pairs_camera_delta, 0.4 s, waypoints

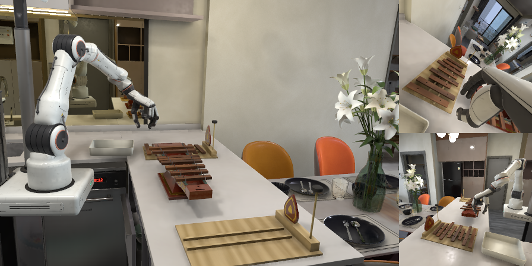R -297 -45 1783, -5 97 25, 99 0 17, 38, tips 21 37 176, 33 96 179, 9 96 178, -14 57 94, -30 55 85. Base. Camera 589, 5 -97 -24

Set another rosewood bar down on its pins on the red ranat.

position x=+0 y=+0 z=+1 rotation rx=-0.2 ry=+0.0 rz=+0.0 thumb thumb_x=+0 thumb_y=+1 thumb_z=+0 index index_x=+1 index_y=+1 index_z=+0 middle middle_x=+0 middle_y=+0 middle_z=+0 little little_x=+0 little_y=+0 little_z=+0 | base forward=+16 left=+90 turn_left=+0.0
